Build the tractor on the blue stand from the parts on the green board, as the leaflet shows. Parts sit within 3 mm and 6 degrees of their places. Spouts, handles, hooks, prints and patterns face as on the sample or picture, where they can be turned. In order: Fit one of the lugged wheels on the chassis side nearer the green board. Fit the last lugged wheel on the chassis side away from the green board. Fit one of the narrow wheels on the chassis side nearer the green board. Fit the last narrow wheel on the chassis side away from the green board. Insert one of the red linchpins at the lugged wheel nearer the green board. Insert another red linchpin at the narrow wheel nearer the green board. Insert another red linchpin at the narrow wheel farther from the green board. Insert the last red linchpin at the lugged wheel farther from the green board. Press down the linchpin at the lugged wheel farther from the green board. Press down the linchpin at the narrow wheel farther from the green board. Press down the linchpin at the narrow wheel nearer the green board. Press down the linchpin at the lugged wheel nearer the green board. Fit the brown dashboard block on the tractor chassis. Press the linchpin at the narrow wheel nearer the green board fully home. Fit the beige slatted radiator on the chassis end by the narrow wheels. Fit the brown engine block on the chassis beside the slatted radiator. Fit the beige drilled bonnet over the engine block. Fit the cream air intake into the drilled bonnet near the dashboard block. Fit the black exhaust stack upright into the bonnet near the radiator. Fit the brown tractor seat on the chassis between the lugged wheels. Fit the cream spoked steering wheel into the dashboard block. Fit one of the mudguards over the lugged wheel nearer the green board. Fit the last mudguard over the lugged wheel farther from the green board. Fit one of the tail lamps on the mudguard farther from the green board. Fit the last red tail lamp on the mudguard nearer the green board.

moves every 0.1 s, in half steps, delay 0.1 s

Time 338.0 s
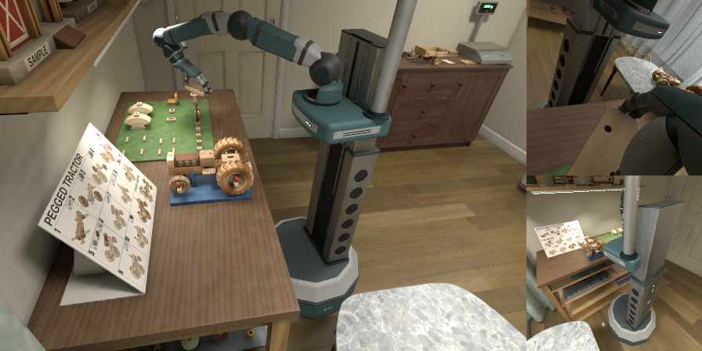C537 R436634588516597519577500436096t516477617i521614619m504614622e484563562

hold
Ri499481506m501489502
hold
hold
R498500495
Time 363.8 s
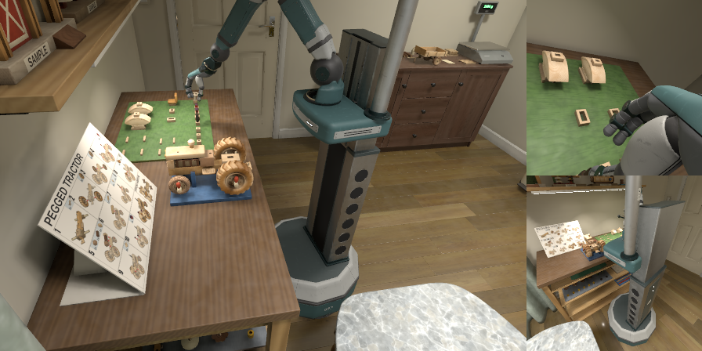C537 R432642585489598486421500562036t515521624i524572625m506573626e512522554

hold
hold
hold
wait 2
Rt500497501i500505501m500496498
Rt499487502i497516502m499483487
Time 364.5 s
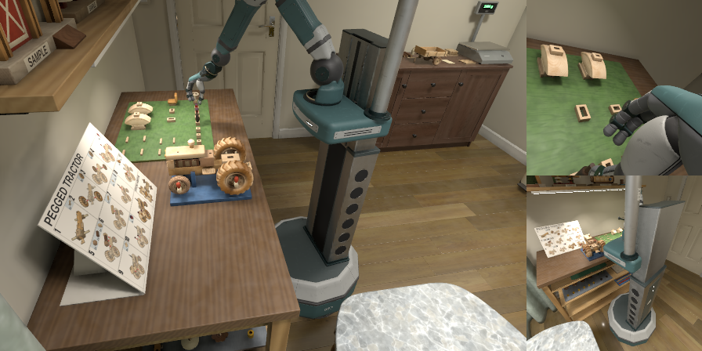C537 R432646586489598486422500562036t515521624i524573625m506573625e510524555

Rt500475501i496523501m499473469
Rt500472498i495527498m500476460
Rt501479497i494518497m501488467
Rm501497482
Rm501499493
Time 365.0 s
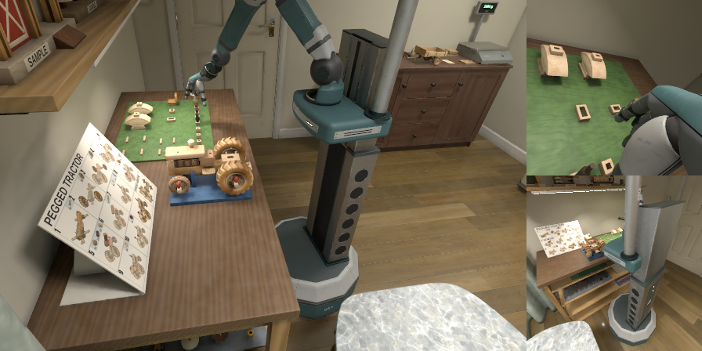C537 R432646586489598486422500562068t515490624i517605624m506543581e510524555

Rm500500495
Rm500501496
hold
Rt499504501i499497501
R502510501t499517501i499487501
R502524501t500516501
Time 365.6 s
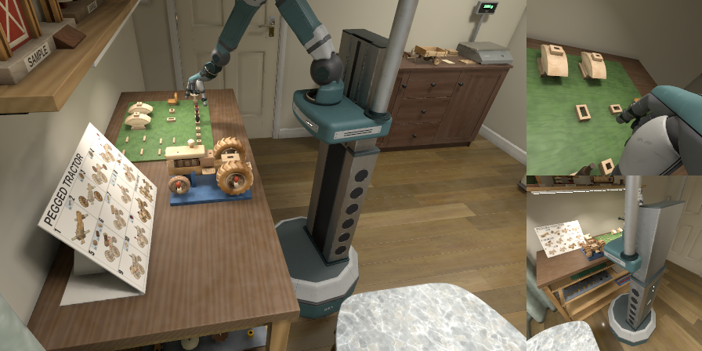C537 R432646586489598486421500562070t515488623i516603625m506544574e510524555

R500530500t500513500i500490499
R500526500t500511500i500491500
R500516500t500514500i500489500
R500506500t500513500i500488500
Rt500511500i500489500
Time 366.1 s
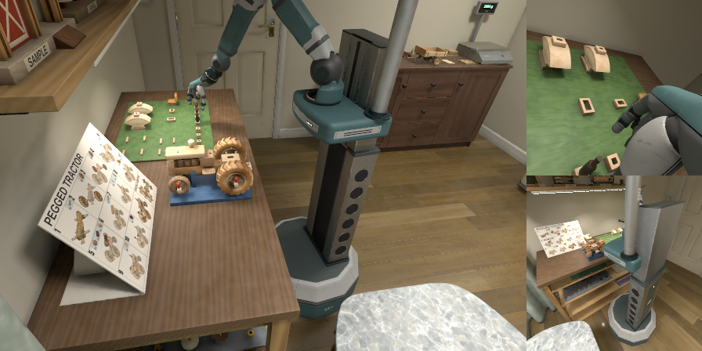C537 R432652586489598487422500562038t515511624i515584626m506544574e507527557

Rt500509500i500488500
Rt500508500i500494500
Rt500502500i500494500
Rt500503500
Rt501503499i501493499
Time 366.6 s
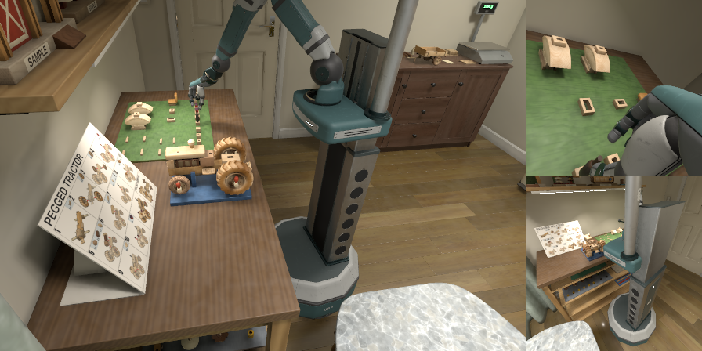C537 R432652586489598487422500562017t515525625i515570626m506544574e507527557

Rt500501500i500498500
Rt500501500
R500510500
R500526500i500501500
R500540500
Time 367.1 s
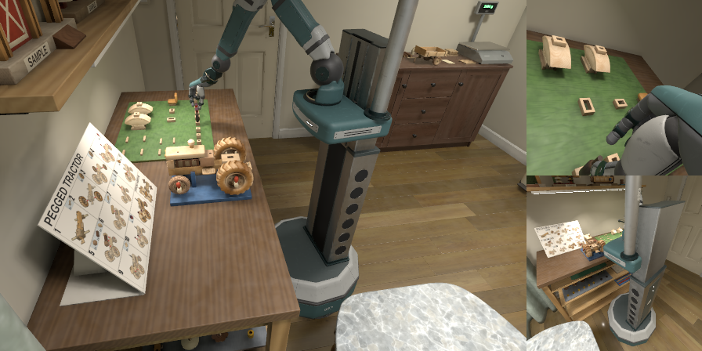C537 R432652586489598487422500562014t515526624i515566626m506544574e506528557

R500544500
R503544499
R503540499
R500534500
R499526502
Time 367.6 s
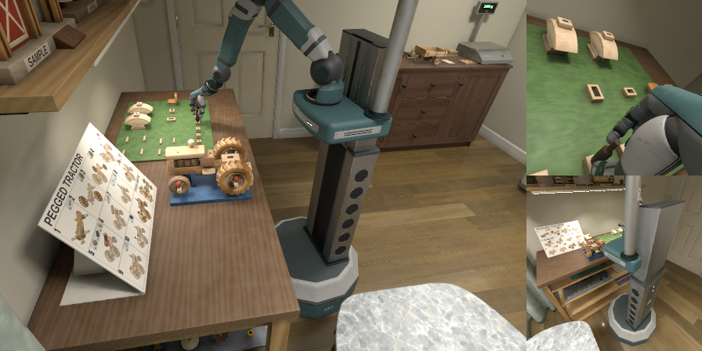C537 R433663586489598486422500562014t515526624i516567626m506544574e501534560

R500518500
hold
hold
hold
Rt500505500i500494500
hold
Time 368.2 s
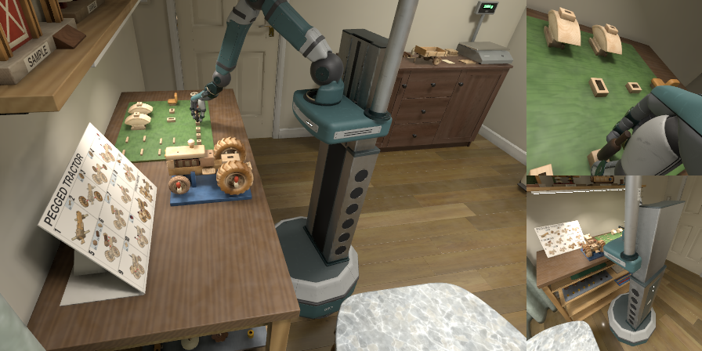C537 R432667586489598487422500562014t515526624i516567626m506544574e499537561

Rt500505500i500494500
Rt500504500i501494500
Rt500504500i501494500
Rt500504500i501494500
Rt500503499i500495498
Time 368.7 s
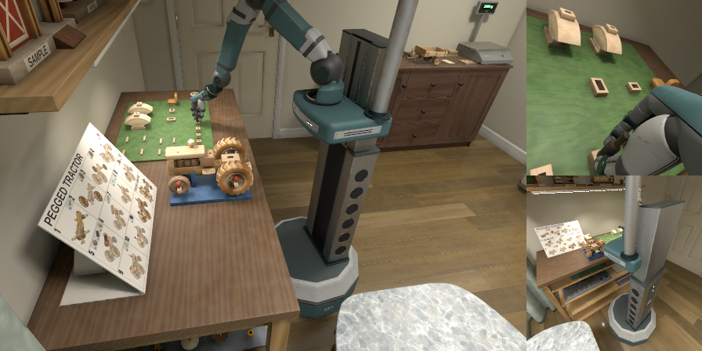C537 R432667586489598487422500562004t515533625i516559626m506544574e499537561

Rt500510497i501489496m500500498
Rt502517494i503483493m500500497
Rt502519493i503482492m500500497
Rt502519493i503481492m500500497
Rm500500497
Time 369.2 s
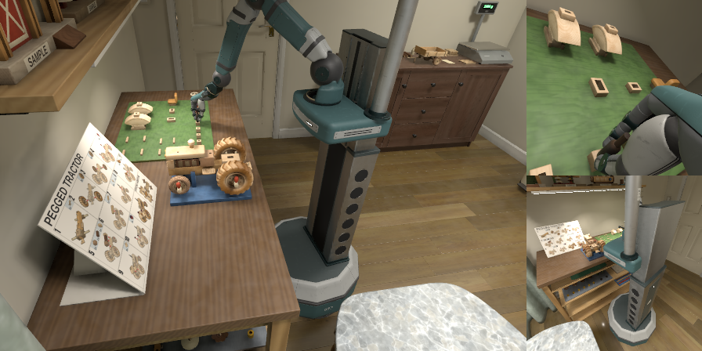C537 R432667586489598487422500562001t515534624i516557626m506544571e499537561

R500494500m500500497
R500482500m500500497
R500468500
R500460500t502518494m500500497
R503460499
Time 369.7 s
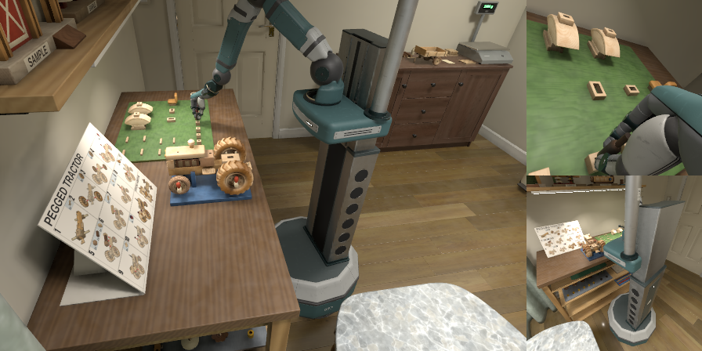C537 R432664586489598487422500562001t515534624i516557625m506544567e500535560

R500460500
R500470500m500500497
R500484500
hold
hold
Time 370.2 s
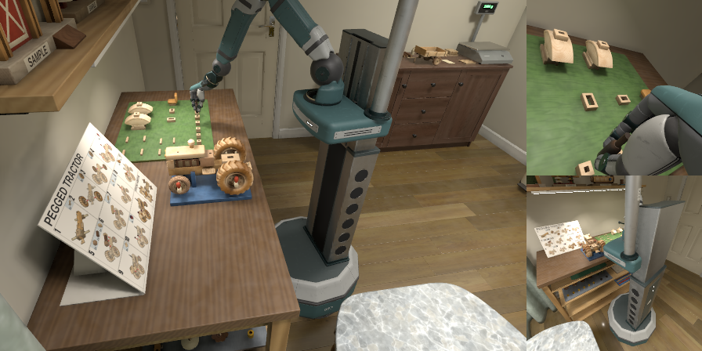C537 R432655586489598487422500562001t515534624i516557625m506544563e505529558

hold
R500474500
R500444500
R500414496500498500500
R501400485
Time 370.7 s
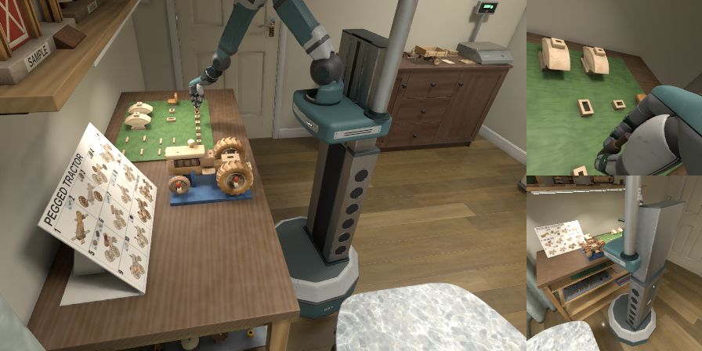C537 R433648586489598487422500562001t515534624i516557625m506544563e508526556

R501402460500492500500
R502418431500486500500
R502444406499482497500
R501466390499478497500
R501484383498476499500
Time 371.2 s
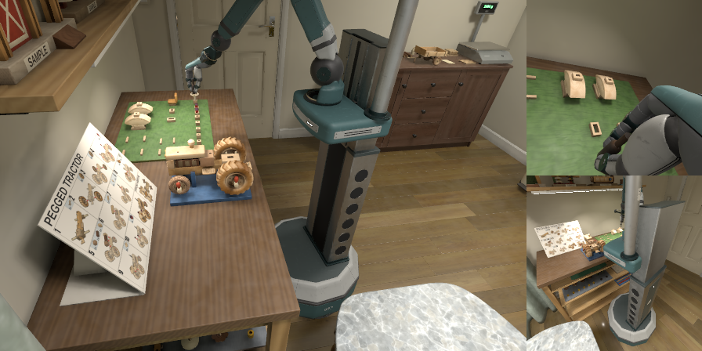C537 R433627570491599486415500553001t515534624i516557625m506544563e522514546

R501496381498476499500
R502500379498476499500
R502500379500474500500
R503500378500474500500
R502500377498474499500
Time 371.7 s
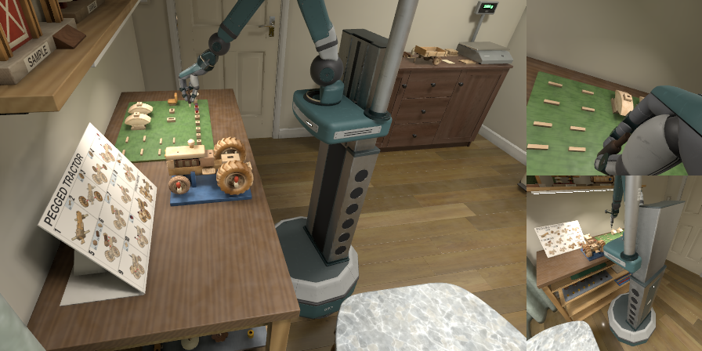C537 R435626540495599484405500533001t515534624i516557625m506544563e526511537

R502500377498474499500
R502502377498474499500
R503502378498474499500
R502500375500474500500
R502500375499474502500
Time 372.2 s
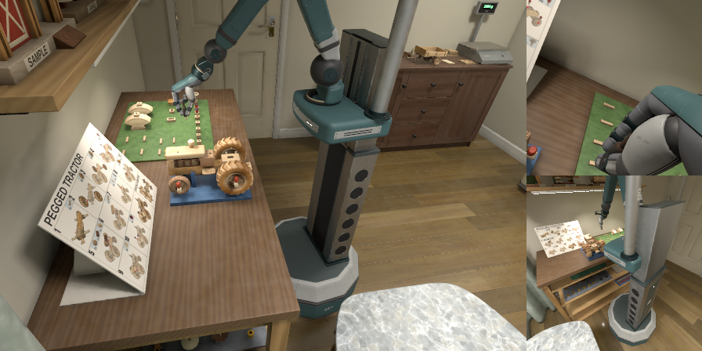C537 R435626510500599483400501509000t515540623i517550623m506544563e526511528

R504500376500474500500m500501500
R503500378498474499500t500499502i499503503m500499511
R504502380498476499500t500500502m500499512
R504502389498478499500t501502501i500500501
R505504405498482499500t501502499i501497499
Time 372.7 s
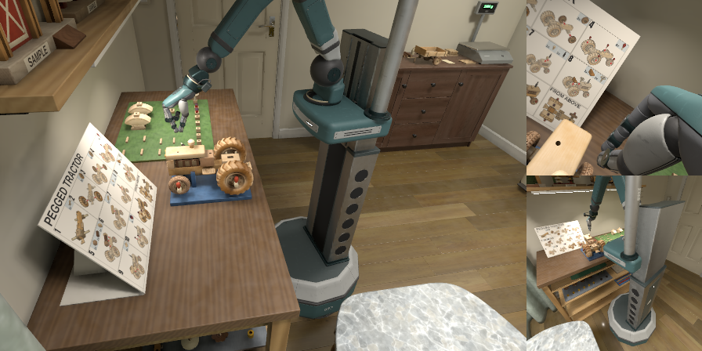C537 R436626480504599484401502487000t514539625i516553626m506543573e523513519

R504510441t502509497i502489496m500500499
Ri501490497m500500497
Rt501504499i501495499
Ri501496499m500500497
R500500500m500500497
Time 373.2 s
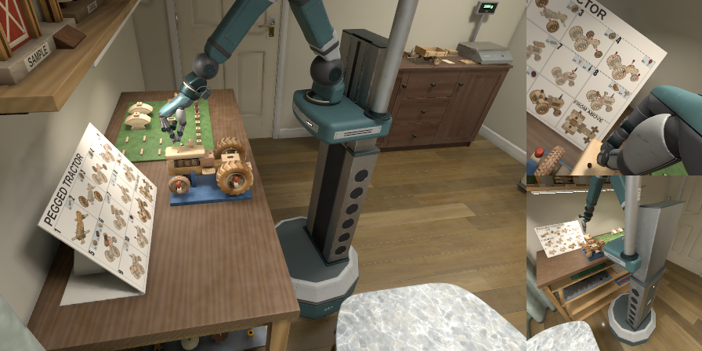C537 R437627470505598483402502481000t515540624i517550625m506543572e521516514

Ri500497499m500500497
R499500502
R501488512
R500474525502502501500
R500476556504506502500
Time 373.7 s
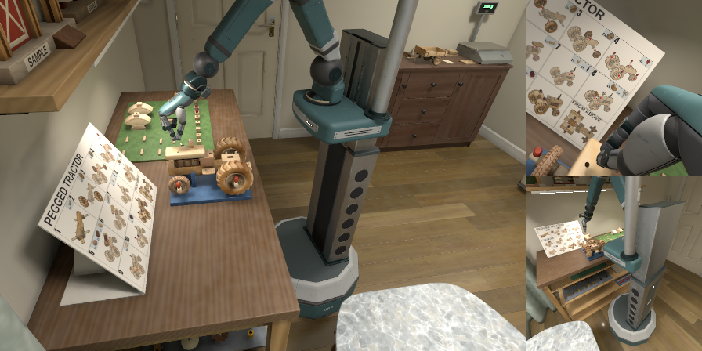C537 R437626471505599484402502481000t515539624i517550625m506543568e521515515

R501490589505510503500t501504498i501498499
R500498608505512503500
R498500616507514504500
R499500617508514502500t500504499i500500499m500500501
R499500619508514502500
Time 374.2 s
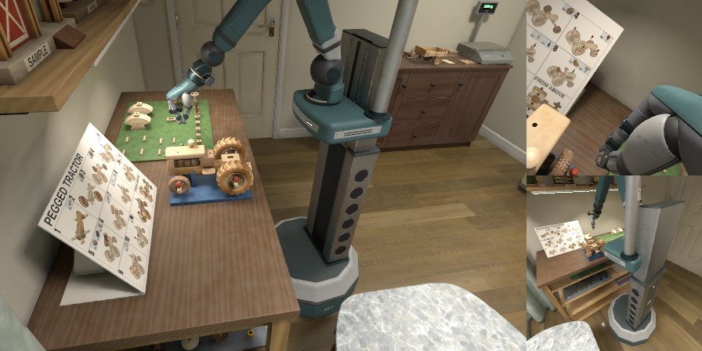C537 R437623495501599488400500491000t515538624i518549625m506543568e526511523

R499500619508516502500
R499500619508516502500i500501500
R498500621508516502500t500504498
R498500621508516502500i500502500
R499500622509516500500m500500501
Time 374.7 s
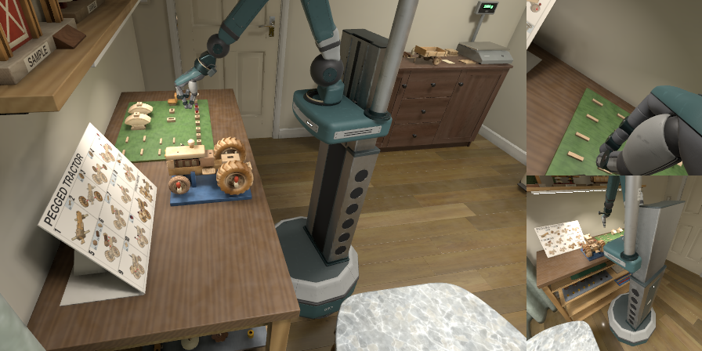C537 R436623525498600495400498505000t514538624i518549625m506543569e529510531

R500500620509516500500i500501500m500501500
R505500620509516500500
R510500618509516500500m500500499
R518500620509516500500m500500499
R524500619509516500500
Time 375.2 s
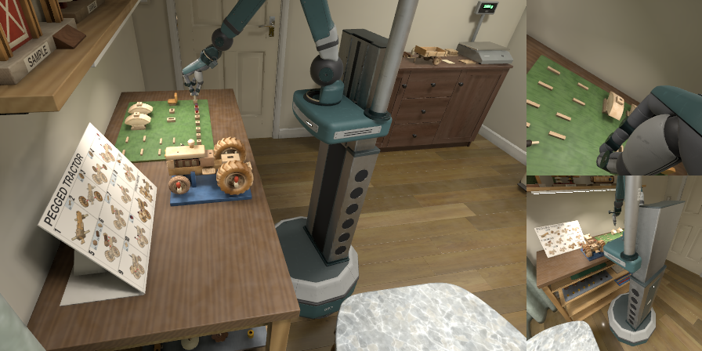C537 R438624555497600502402497520000t514538624i518549625m506544569e529510538

R529500617510516498500
R534500615510516498500
R540502614508516497500
R545502612508516497500
R549500609509516496500
